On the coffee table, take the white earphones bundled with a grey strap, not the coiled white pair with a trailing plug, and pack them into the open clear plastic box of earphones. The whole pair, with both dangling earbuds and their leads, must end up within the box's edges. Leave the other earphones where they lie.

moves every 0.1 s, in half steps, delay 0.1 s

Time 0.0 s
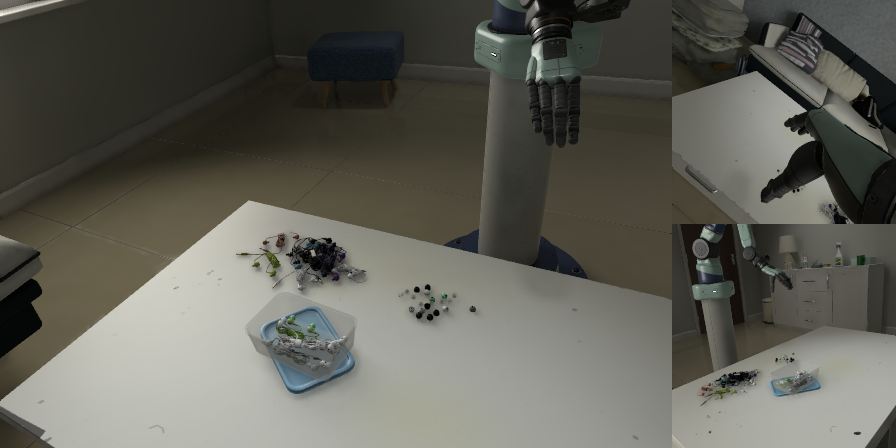C534 R580592446510598482471486405096t515488623i521606624m504606625r487607622l472604602e595454503

hold
Rm500498500
Ri498500500m500481499r500489501l500498501
Ri496500500m500456485r500458494l502476507
Ri495500500m502445462r502437467l506446496
Rm502460457r503451448l507440468
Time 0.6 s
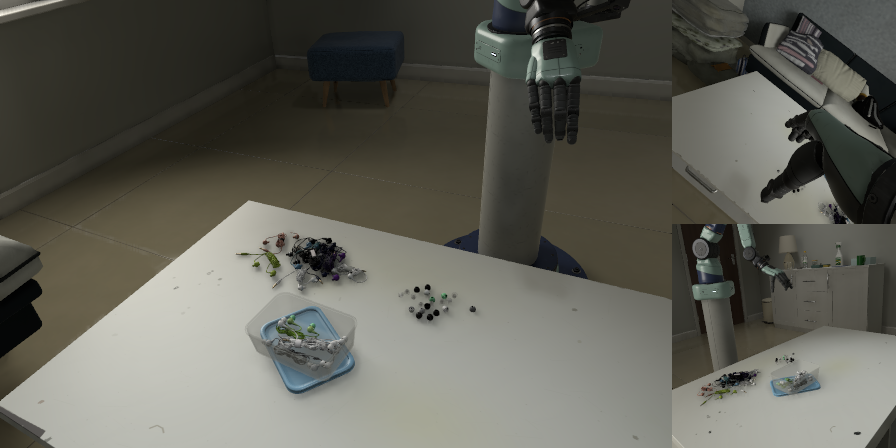C534 R580592446510598482471486405085t515488623i518605624m504571617r487576620l473588608e595454503

Ri498500500m502484470l505463455
Rm501496488l501490465
Rm500499494l500500486
Rt500501500i500499500m500500495r500500495l500501495
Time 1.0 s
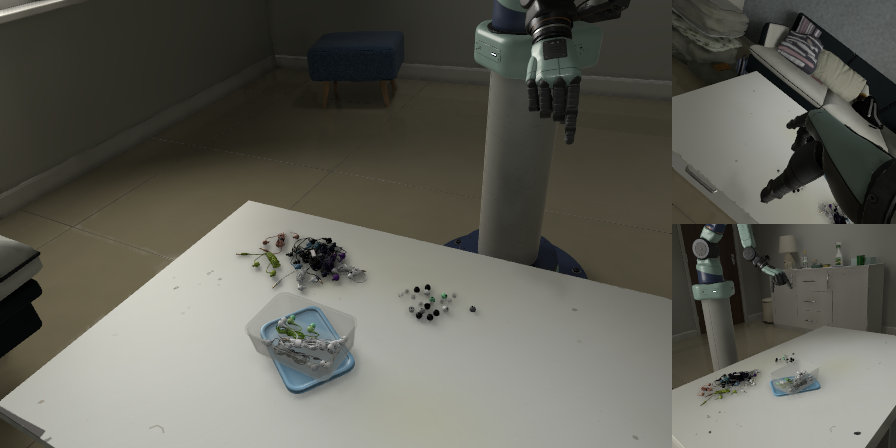C534 R580592446510598482471486405071t515488623i515605624m506544579r490540571l478538564e595454503

R492504502501502503500t500512501i500489501l500501497
R479512505503504506500t500515501i500487501
R458522507506506510500t500513499i500485495
R438532509507508515500t500511493i500486487
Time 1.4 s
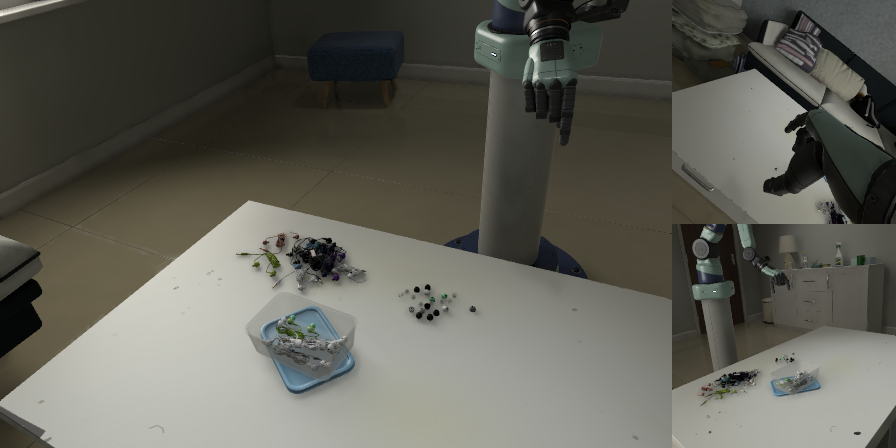C534 R578593447507598483470486406053t515501624i515593625m506544574r490540566l478539560e596455502

R420544513512512520500t500513484i500487483
R407552515513514526500t501510485i501490489
R398558515517516527500t501510489i501497495e526560436
R395560518516514529500t500504496i500497499e528570431
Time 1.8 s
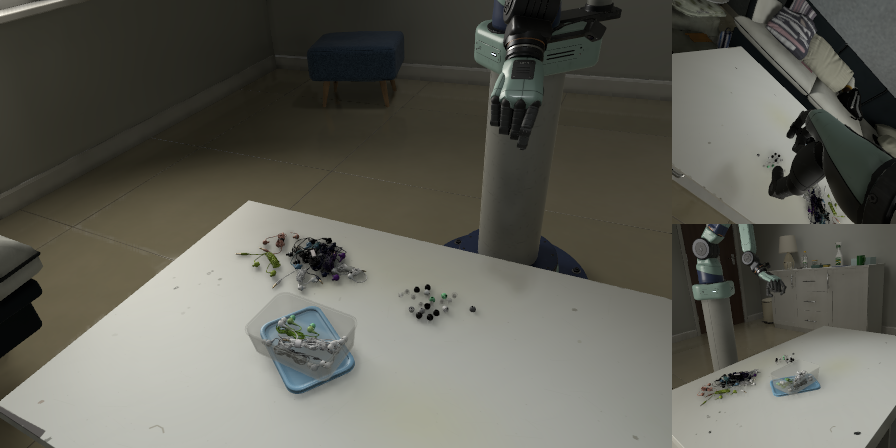C534 R562601450494599491464489407029t516516609i516576608m506544574r490540566l478539560e596460495

R394562515519514528500t500505499i500497500
R393564517519514528500t500502499i500497499
R396566516519514528500t500507498i501493497m500500497r500500497l501500498
R397568517519514528500t500501499i500497499m500499500r500500499l501500500
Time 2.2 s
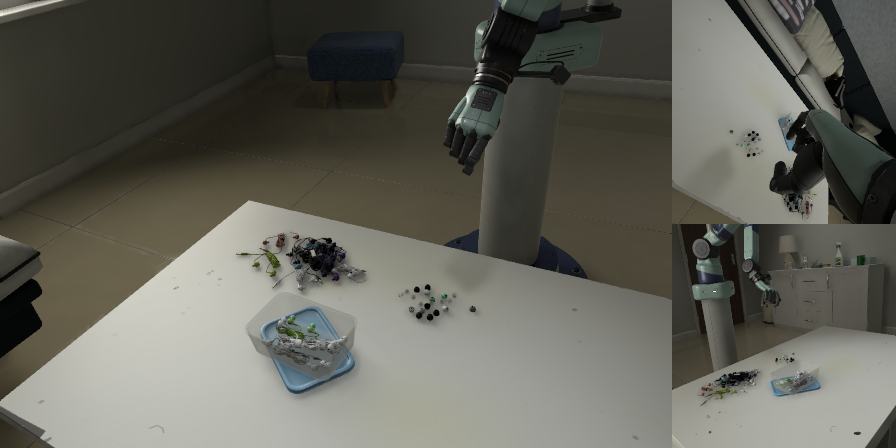C534 R542613454477597504458494410022t516521606i517573607m506544574r490540566l478539560e600474482

R398570515519514528500t501504499i501494499m500500498r500501498l501500498
R398572515520514527500t500497501i499503502m500500502r500500502l500500501
R399574513520514527500
R401576514520514527500t500497501e533652456
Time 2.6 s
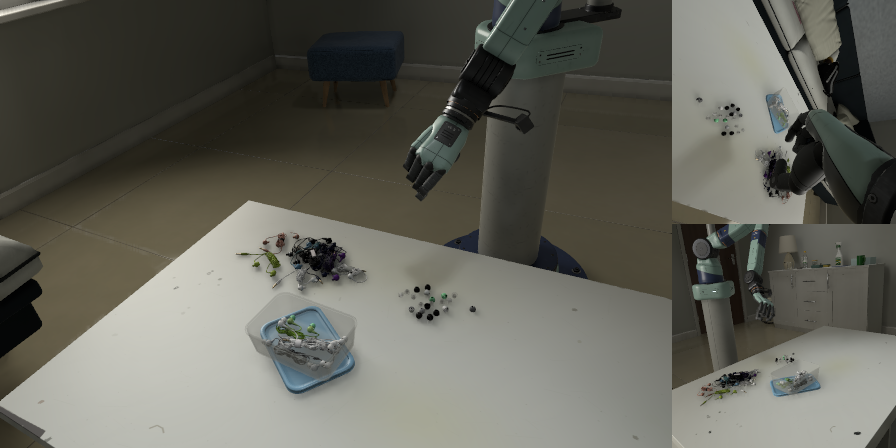C534 R522626458462591519450497413018t517523606i517570607m506543573r490540565l479539559e603494470

R404578513517510523500e518652467
R404582513514508517500
R407582515509504509500
R414580515
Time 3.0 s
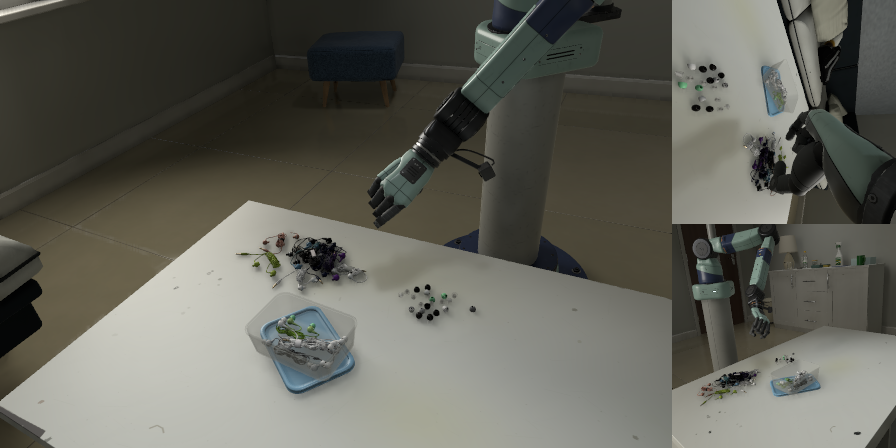C534 R504640461453582531445500416021t517521606i517572608m506544574r490540566l479539560e604520464

R429574514
R442566510499500502500
R459552507
R471538507
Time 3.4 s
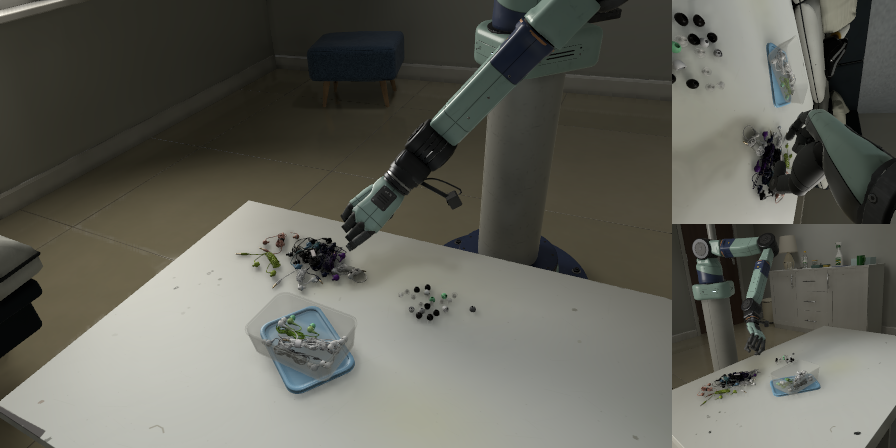C534 R491653464452581532445500417021t517521606i517572608m506544574r490540566l479539560e592536463

R482522504
hold
R498502499
hold
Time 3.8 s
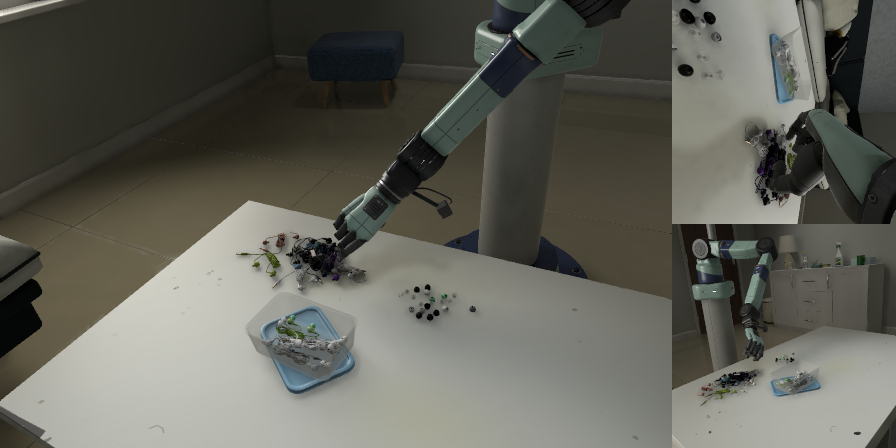C534 R488657464452581532445500417021t517521606i517572608m506544574r490540566l479539560e588541463

hold
R497510501t500503500i500499500
R493522501i500497499m500500499r500500499l500500499
R488536500t500504500i500497500m500500499l500499500
R488542498t500501500i500498500
R489544499t500501500m500500501l500500501
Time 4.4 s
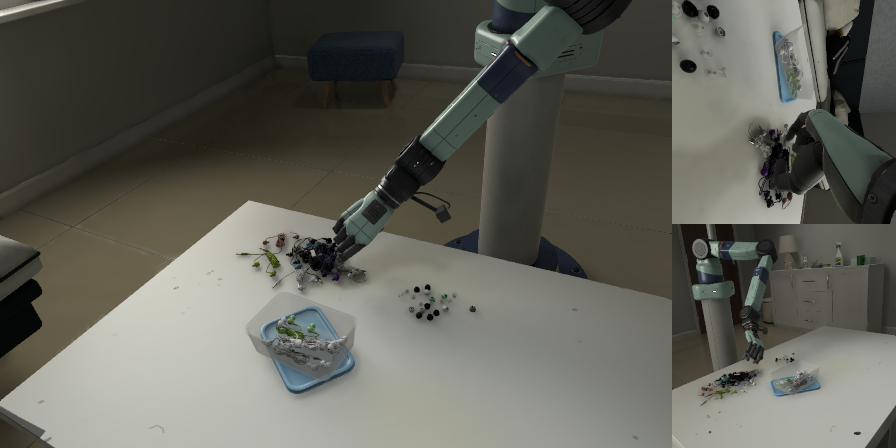C534 R487660465452581532445500417017t517524606i517570607m506544574r490540566l479539559e587545464

R494540499i500498499m501500500l500501500
R497536501t500499500i500499500m500500501r500500501
R500530500t500501499i500497499m500500499r500501500
R500522500t500501500i500501501m499500500l501500500
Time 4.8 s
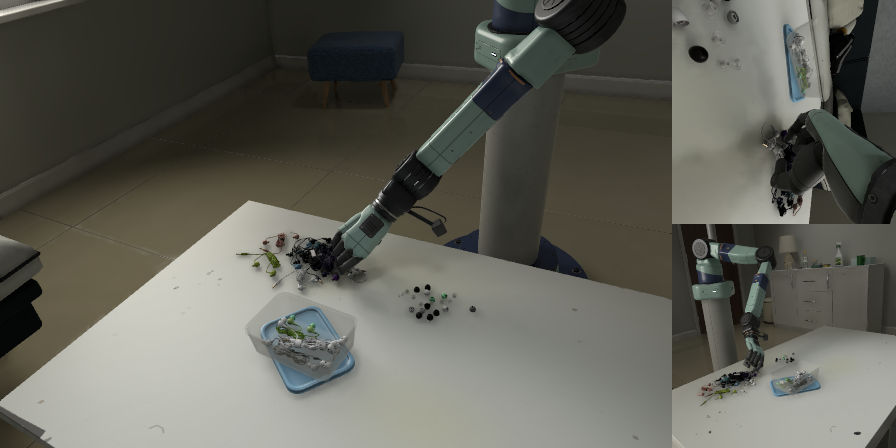C534 R486668464452581532445500417016t517525606i517568607m507544574r490540566l478539560e586553465

R500516500
Rm500500501
R500504500r500499501
hold
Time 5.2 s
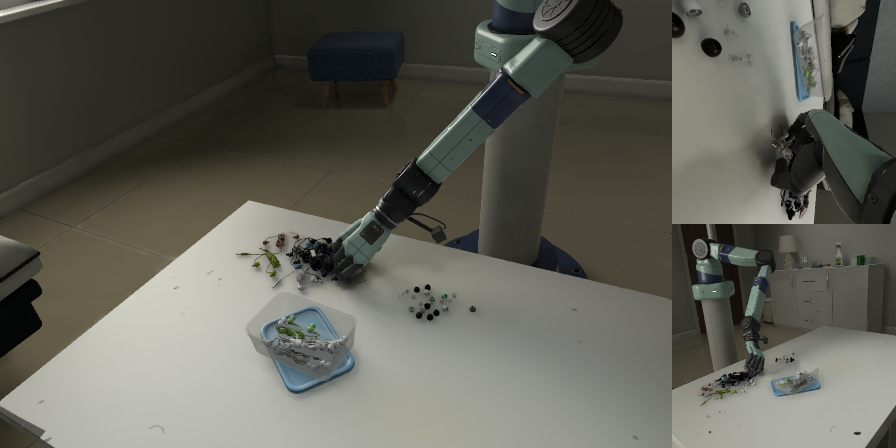C534 R485671465452581532445500417015t517526606i517569608m506543574r490541566l479540560e586556466

Rt501505500i501495500
hold
Ri501495500
Ri500495500
Rt500501500i500495500
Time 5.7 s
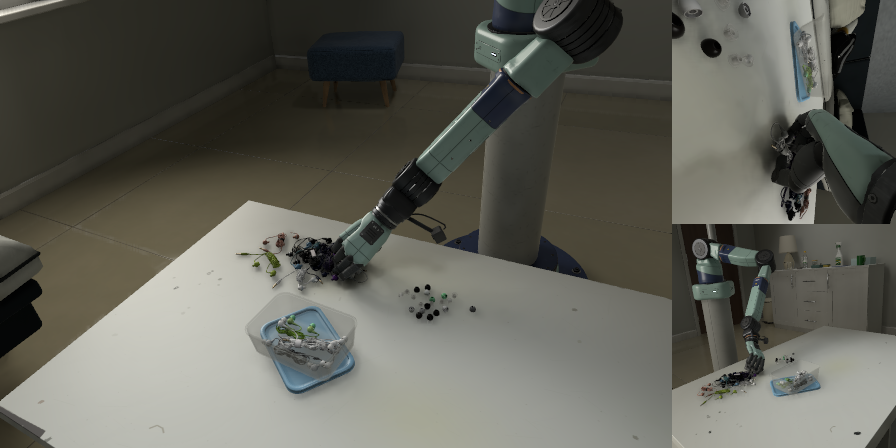C534 R485671464451581532445500417008t517530606i518564608m506543574r490540567l479539560e586556466

Rt500501500i500495500
Rt500503500i501495500
Rt500503500i501495500
Rt500501500i501495500
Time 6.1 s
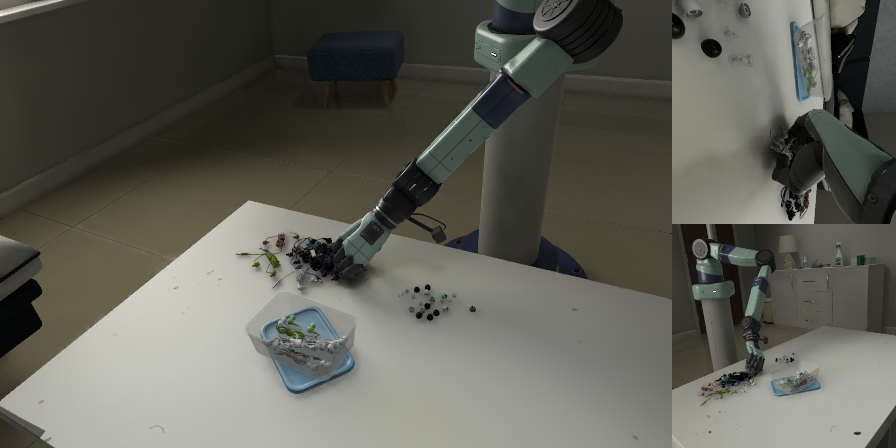C534 R486671464452581532445500417004t517532606i518559608m506543574r490540567l479539560e586556466

Ri500498499r500500499
Rt500504498i500496498m500500498r500500498l500500498
Rt501506497i501495497m500500497r500500497
Rm500500497r500500497l500500497
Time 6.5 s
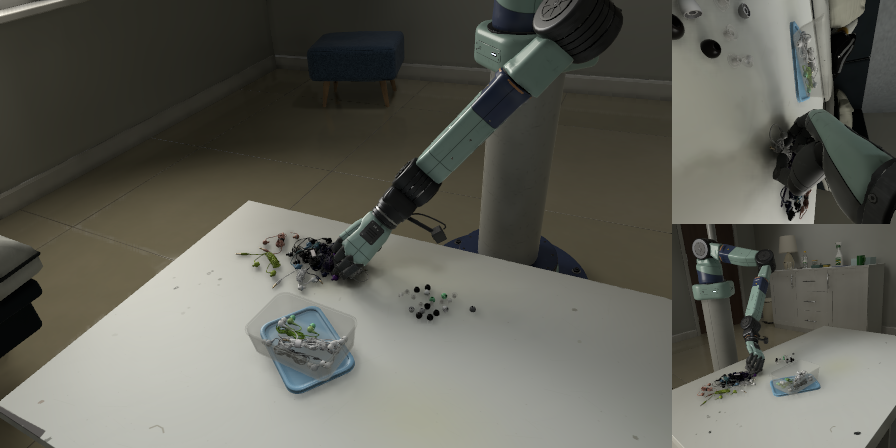C534 R486671464452581532445500417003t517533607i518558608m506543574r490540566l479539559e586556466

Rm500500497r500500497
Rm500500497r500500497l500500498
Rm500500497r500500497l500501498
hold
Rm500500497r500500497l500501498
R504502497
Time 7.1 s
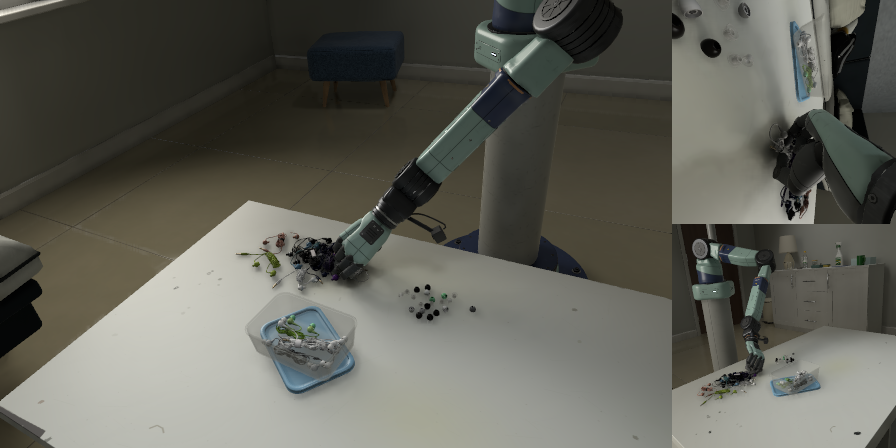C534 R485671464452581532445500417003t518533606i519558608m506544568r491540560l479540554e586556466

R510500494m500500497r499501498l500501498
R520500488
R528498481
R535488478t500503498i500496498m500501499r500502500
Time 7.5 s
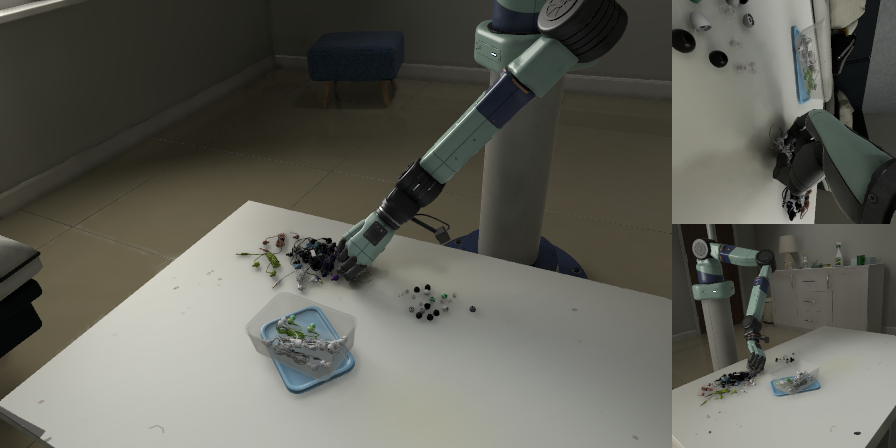C534 R488671463452582532445500417003t518533607i519558608m506544565r490540558l478542552e588556466

R541476475t500502499i500497499m500501501l500499501
R535456478m500500502r500501502
R522432485m500500503l501499502
R508412493
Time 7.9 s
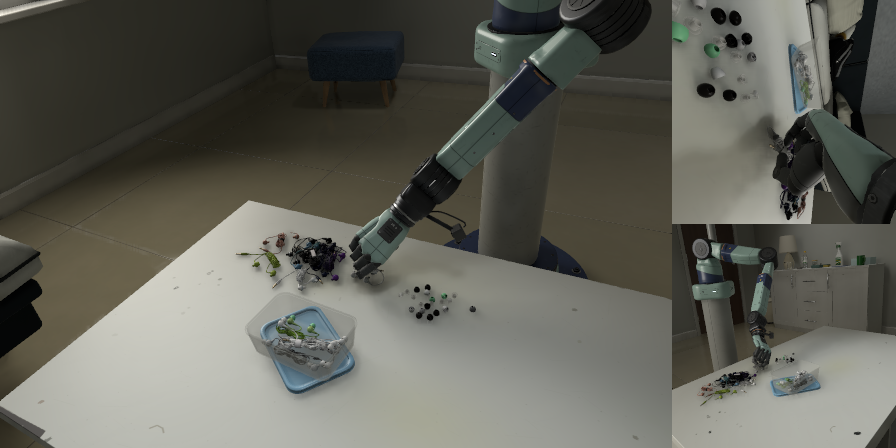C534 R494666459451581532445500417003t518533607i518558608m506544566r490542559l478541553e596553465

R501400498
R500404500
R499416502
R499436502
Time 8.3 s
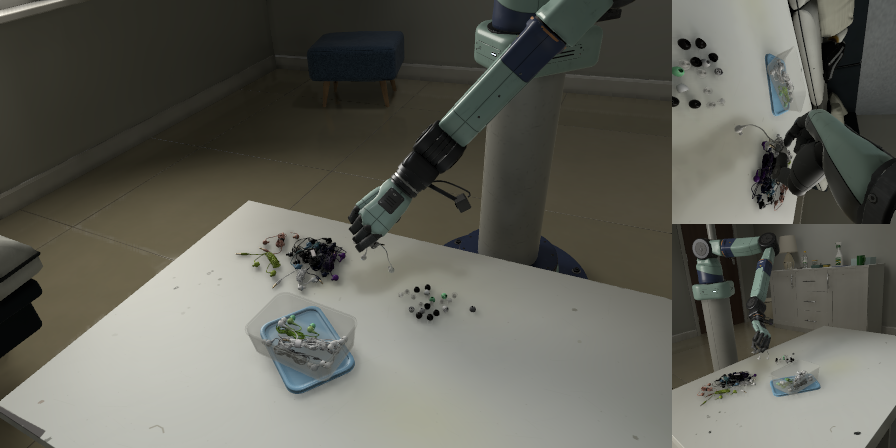C534 R495648458451581532445500416003t518533607i518558608m506544567r490542560l479540554e596535463

R497454501
R500470500
hold
hold
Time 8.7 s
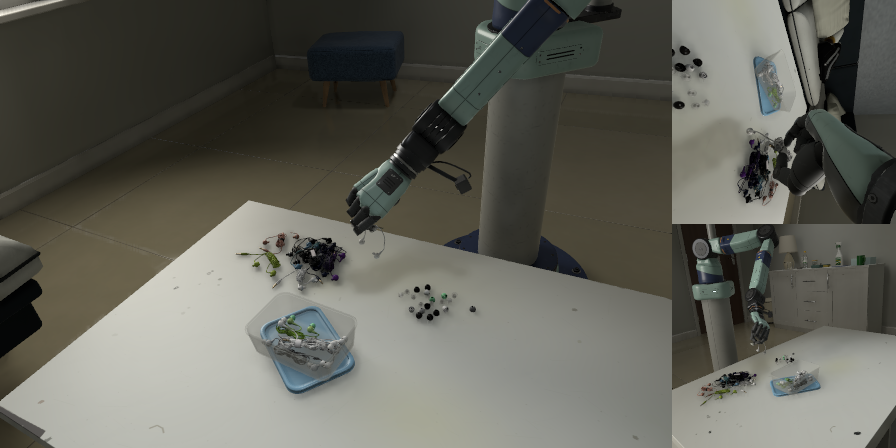C534 R495640458452581532445500417003t518533607i518558608m506544567r490542560l479540554e595525463

hold
hold
hold
hold
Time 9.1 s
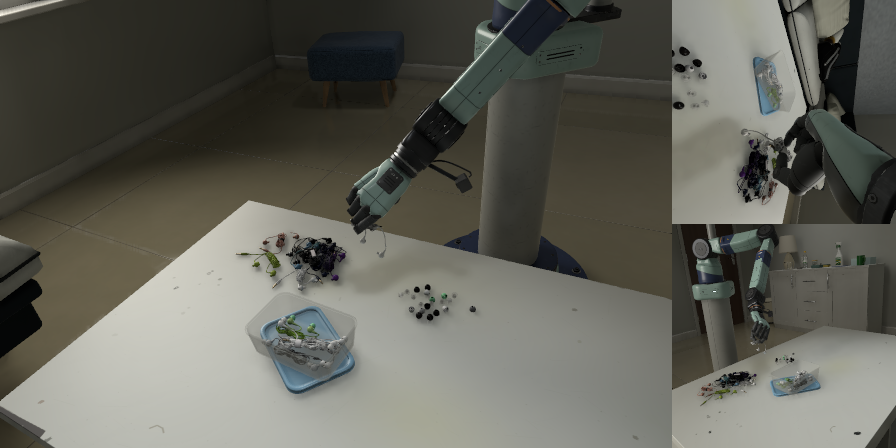C534 R495640458452581532445500417003t518533607i518558608m506544567r490542560l479540554e596524463

hold
hold
hold
hold
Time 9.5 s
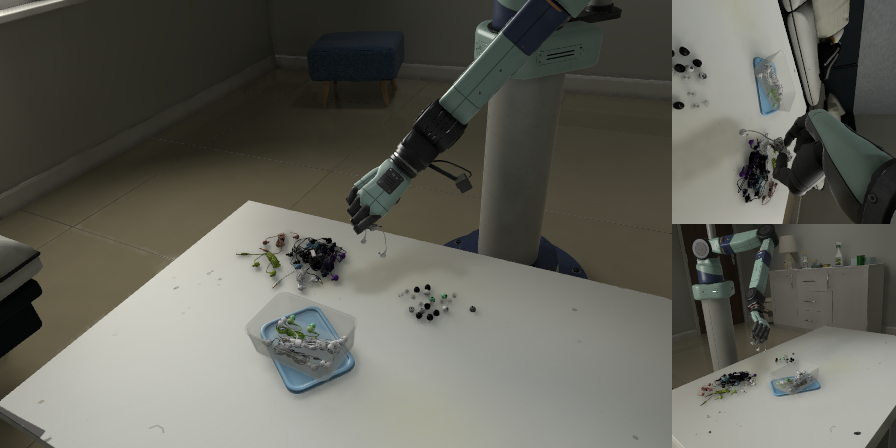C534 R495640458452581532445500417003t518533607i518558608m506544567r490542560l479540554e596524463

hold
hold
hold
hold
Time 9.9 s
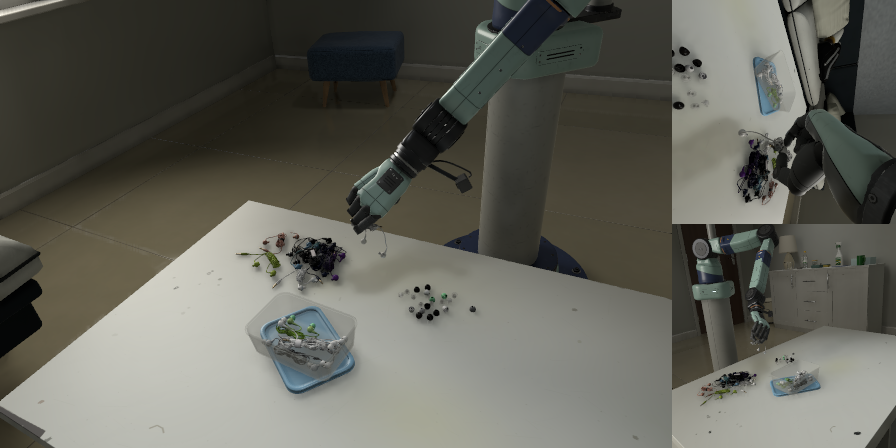C534 R495640458452581532445500417003t518533607i518558608m506544567r490542560l479540554e596524463

hold
R493494492500496500500e496498500
R487490482500490500500
R477482467502482501500
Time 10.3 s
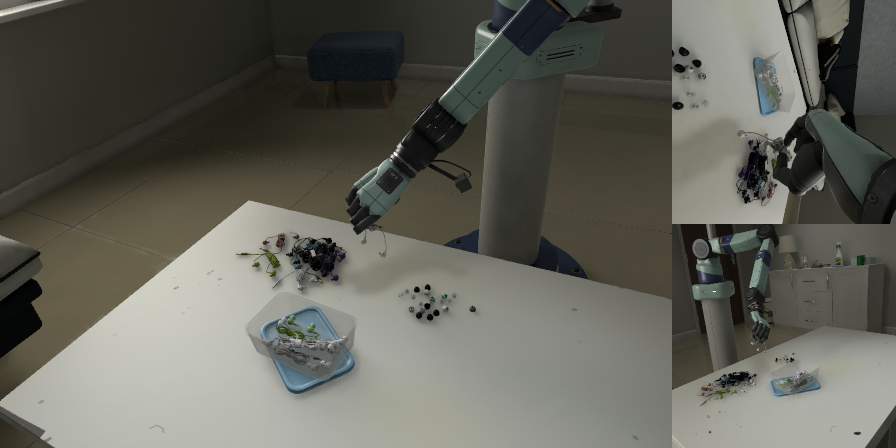C534 R494639457451581531446500416003t518533607i518558608m506544567r490542560l479540554e595524463

R469476456501474503500
R458472439501466503500
R452474430501462503500
R446478423499458502500
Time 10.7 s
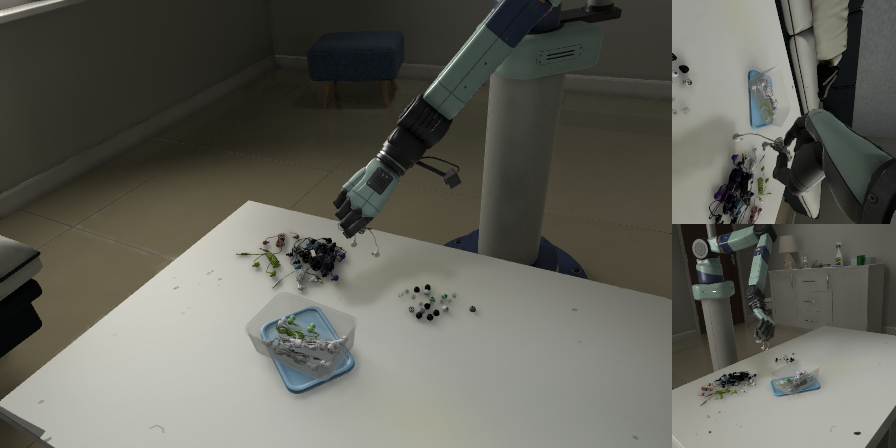C534 R488635448445580523461500408003t518533607i518558608m506544567r490542560l479540554e588520464

R446484420499458502500t500503498i501496498
R443490421499456502500t500504498i501495498
R444496419499458502500m500500499r500500499l500500499
R444500424499458502500t500505498i501494497m500500498r500500498l500501498
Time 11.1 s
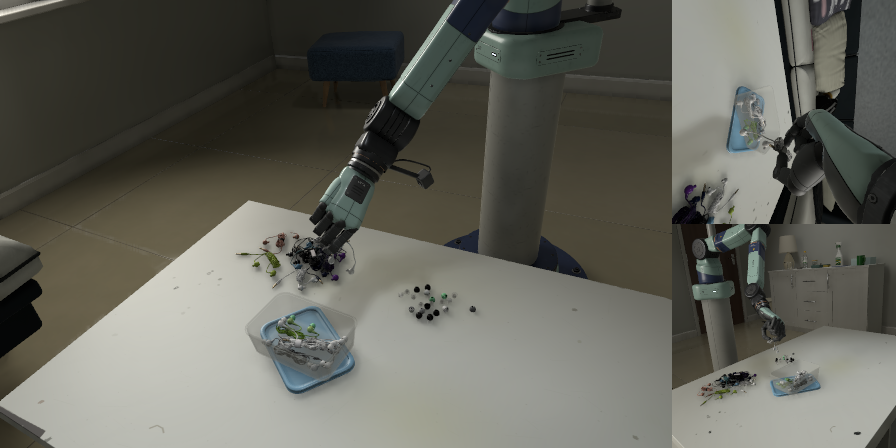C534 R477632433440579508487500401003t518533607i518558609m506544567r490542560l479540554e570515468

R449502427499460502500m500500497r500501498e409520532
R452506433499464502500r500501498
R457514438499466502500l500500499
R462530449499472502500
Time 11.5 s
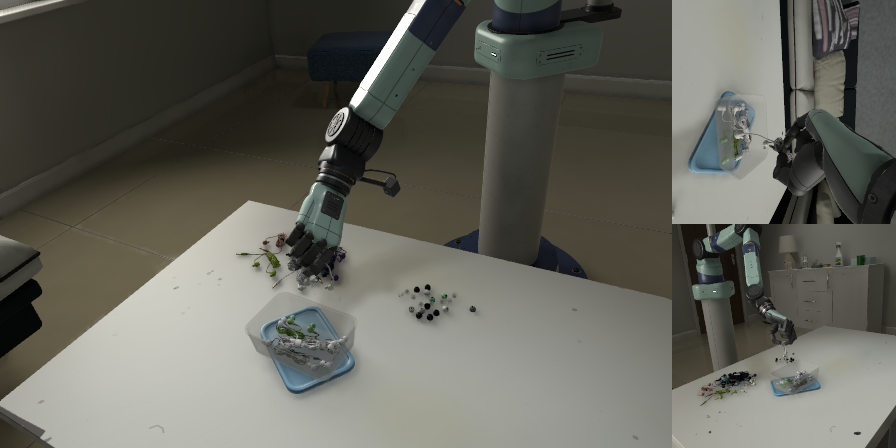C534 R467633419438578493512501401003t518533607i518558609m506544564r490543557l478541552e553518474

R471546461497480501500
R483562477498488499500
R491566488
R498564495
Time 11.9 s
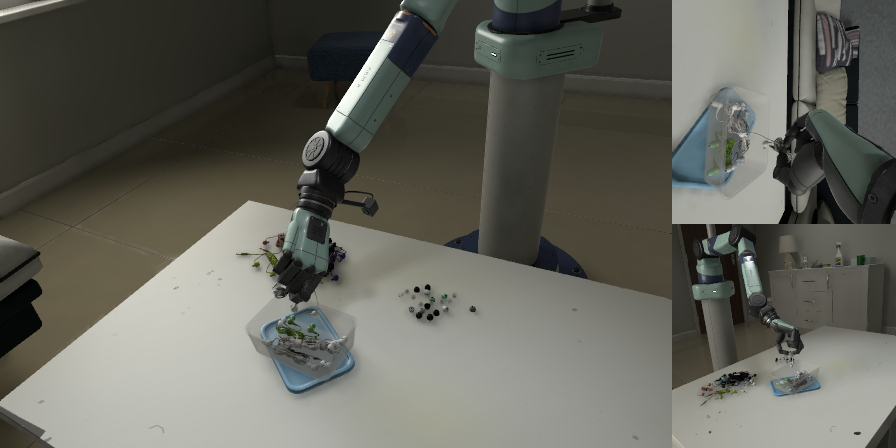C534 R462641413439578486523500403003t518533607i518558609m506544564r490543557l478541552e543530479

R501558498t500503498i500496497
R500552500i500497498m500500501r500499501l501500501
R500544500499500502500m500500502r500499502l501499502
R500538500m500500503r500499502
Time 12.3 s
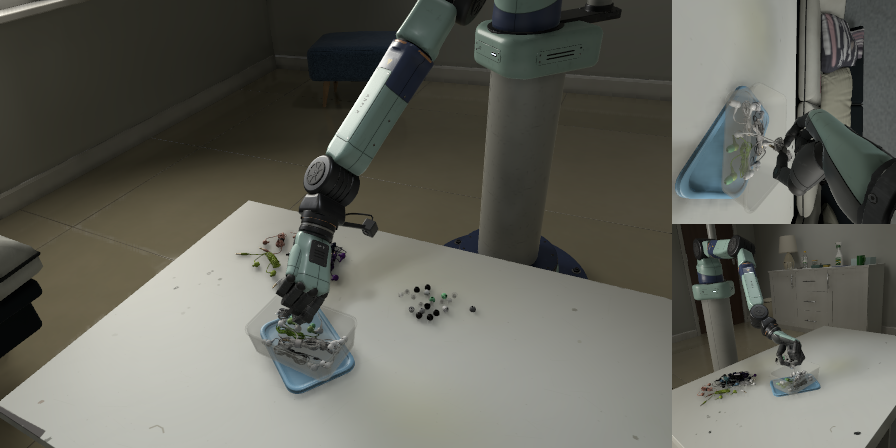C534 R462652412439578485524500403003t518533607i518558608m506544565r490542558l479541552e541541481

R500530500t500502499i501496498r500500502
R499522502
R500516500
R500508500
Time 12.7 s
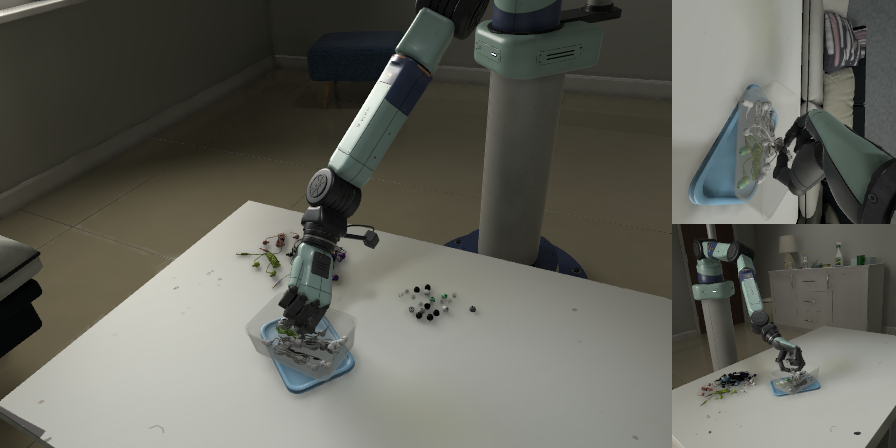C534 R462657412439578485524500403003t518533607i518558608m506544567r490542560l479540554e541547482

hold
hold
R500502500
hold
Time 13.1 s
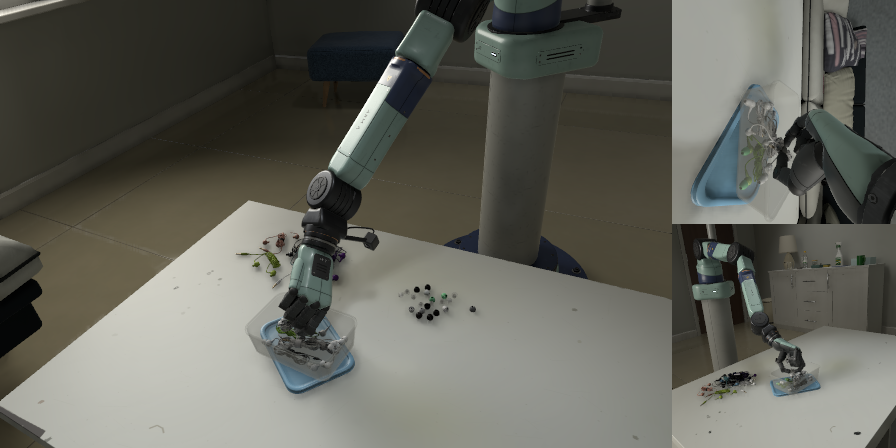C534 R462658412439578485524500403003t518533607i519558608m506544567r490542560l479540554e540548482

hold
hold
Rm500500501l500500501
Rt500500499i500500499m500499502r500499502l500500502
Rt499496500i499505499m500499504r500500502l501498503
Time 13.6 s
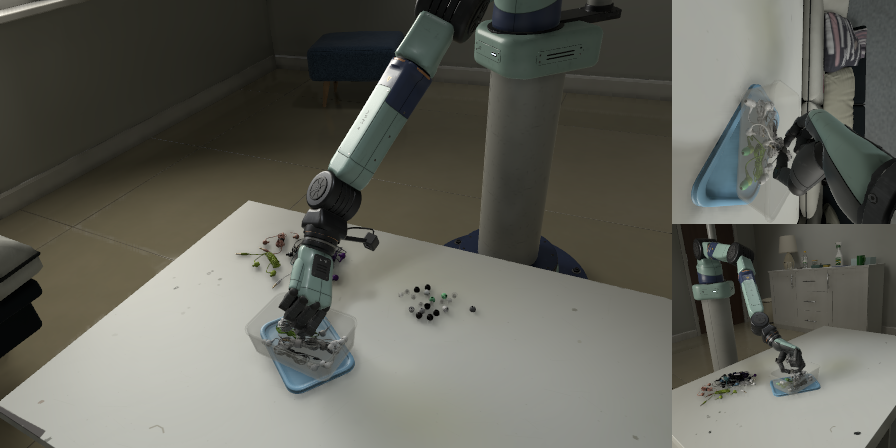C534 R462658412439578485524500403003t518533607i519558608m506544568r490542560l479540554e540548483

Rt500493500i499509500m500499504r500500502l501498503
Rt500493501i499509500m500499504r500500502l500499503
Rt500496500i499505500m500500502
Rm500501502r500500502
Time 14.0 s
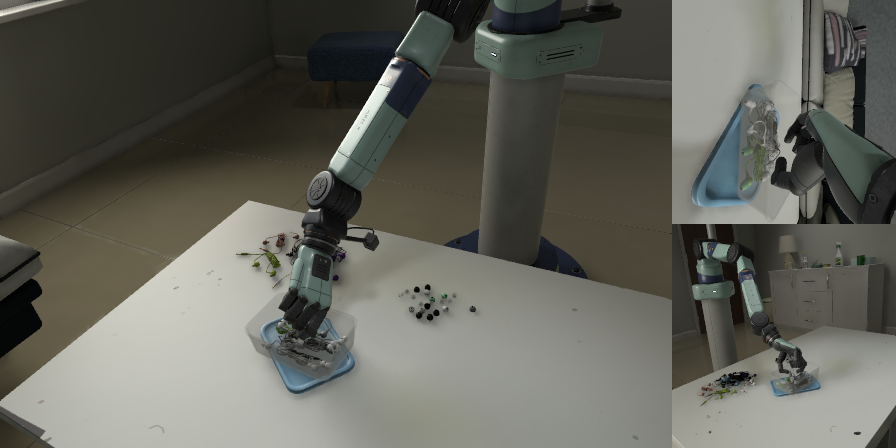C534 R462658412439578485524500403014t517526607i517567608m506542573r490541563l479538558e540548483

Rl500501501
R500498500r500500502
R500488500r500499501
R502474501t499494500i499506500
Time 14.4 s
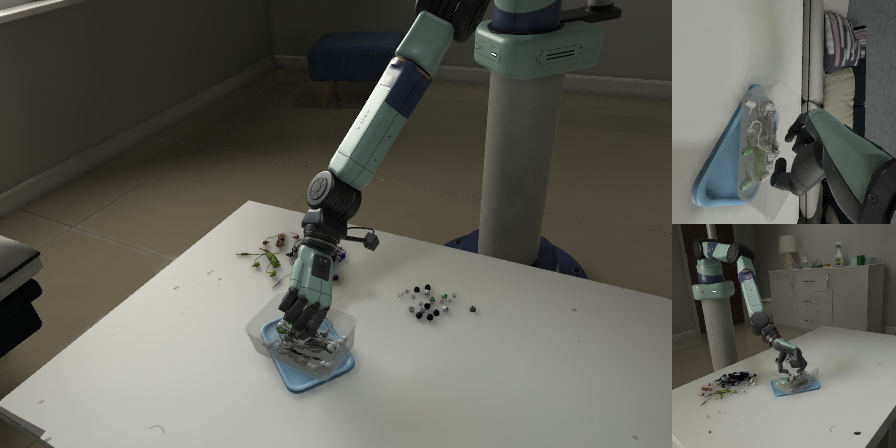C534 R462658412439578485524500403015t517525606i517568608m506544574r490541565l478539559e540548482

R504452502t498490502i499510500r500499501
R507432504t498492501e518428480
R515414510t499496500e527406476
R524404518t500499499
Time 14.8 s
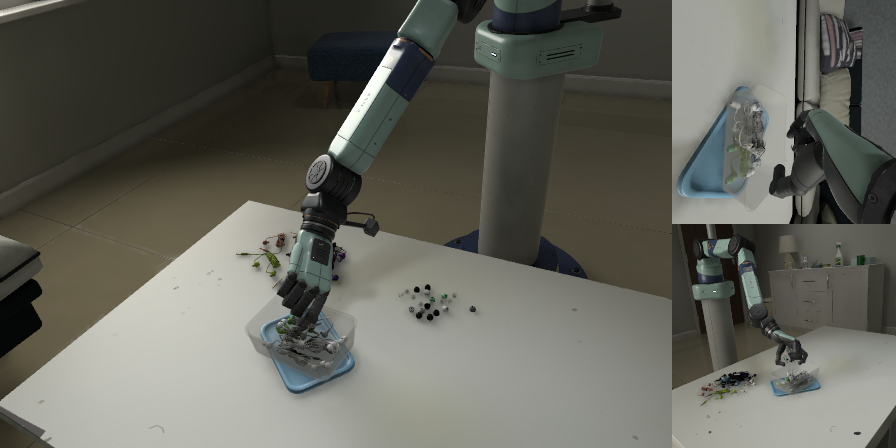C534 R463649413439577485524500403029t515516608i516577608m506544574r490540566l479539559e542540480

R536398526
R545402531
R551414537
R551428537
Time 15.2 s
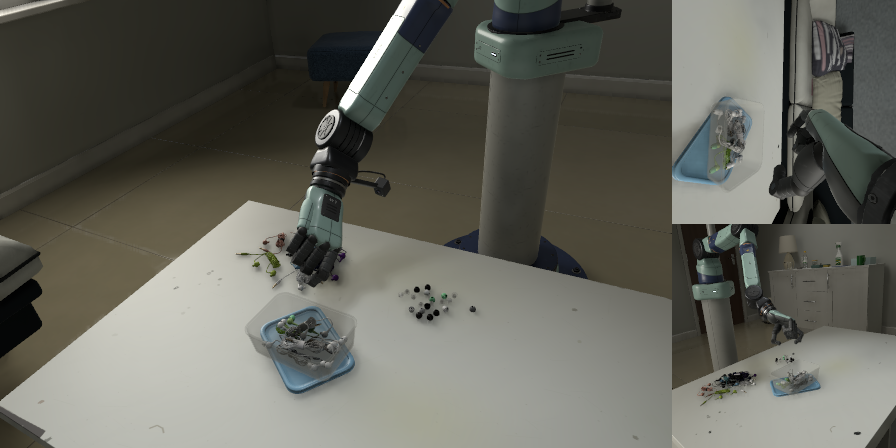C534 R470630417439577484524499403030t516516607i516578608m506544574r490540566l479539559e548519476

R548444533e545428497
R541456529
R533470523
R523480517
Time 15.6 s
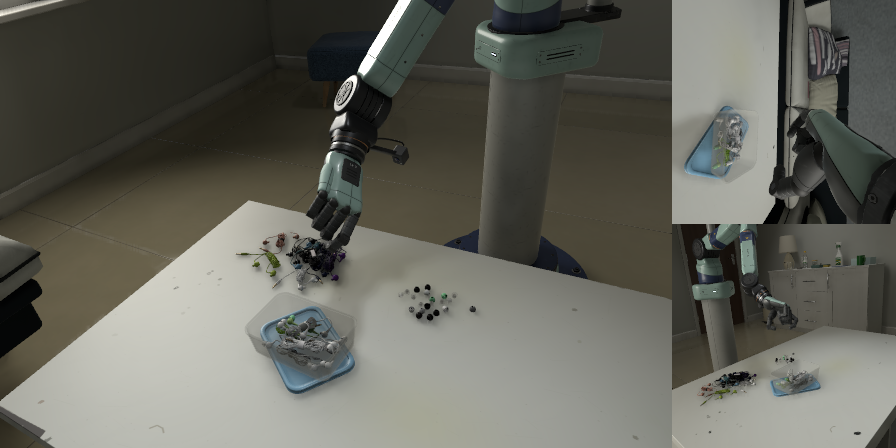C534 R478620423439577485524500403030t516516607i516578608m506544574r490540566l479539559e556505476

R513490509
hold
hold
hold
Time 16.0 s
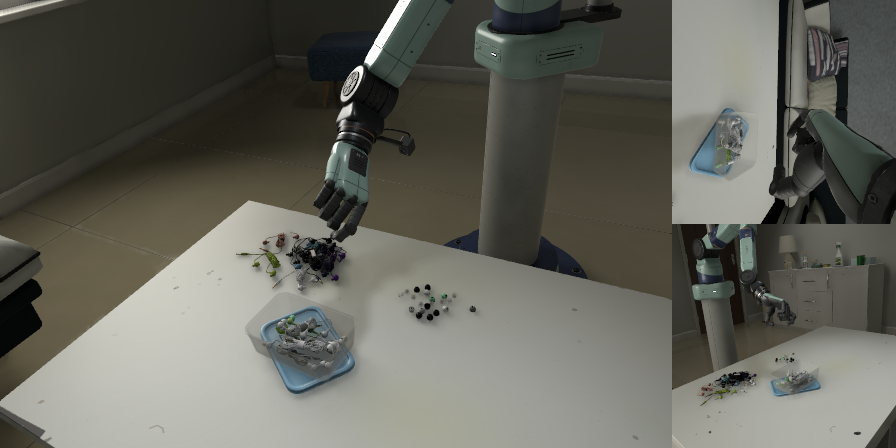C534 R480618425439578485524500403030t516516607i516578608m506544574r490540566l479539559e559501476

hold
hold
hold
hold
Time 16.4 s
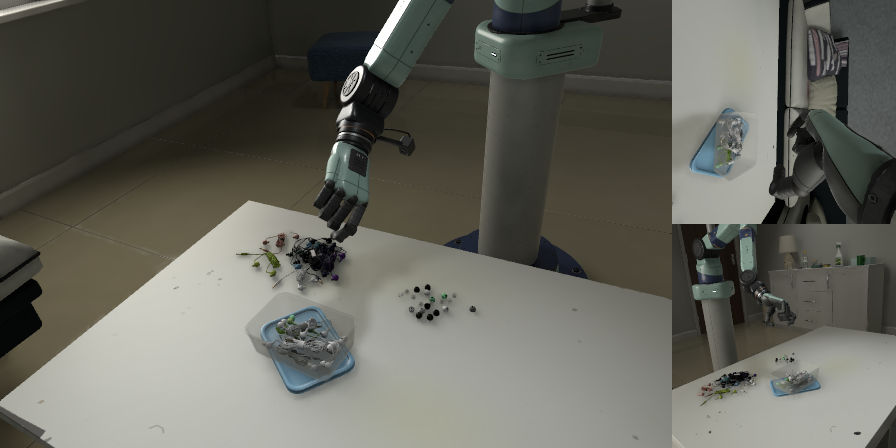C534 R480618425439578485524500403030t516516607i516578608m506544574r490540566l479539559e559501476

hold
hold
hold
hold
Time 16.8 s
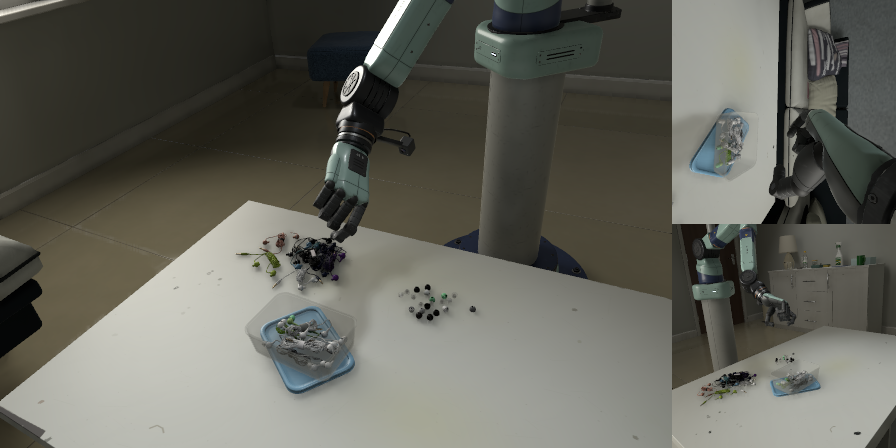C534 R480618425439578485524500403030t516516607i516578608m506544574r490540566l479539559e559501476

hold
hold
hold
hold
